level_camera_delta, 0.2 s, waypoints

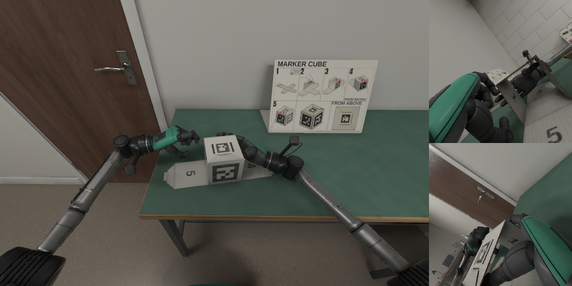R 35 370 356, -96 -10 -26, -26 3 96, 96, tips 20 -13 123, 23 120 117, 4 139 114, -16 134 108, -37 117 92. L -70 389 381, 77 61 16, -60 79 -13, 28, tips 17 -18 106, 16 -77 108, 6 -44 75, -10 -40 67, -21 -39 60. Base. Head 0 34. Camera 1258, 0 69 72, 100 0 0

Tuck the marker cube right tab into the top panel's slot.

R501495496500500500500t500501500i500500500m500501501r500500500l500500500 L500500500500500500499t500500500i500500500m499500500r500499500l499501501 E500500
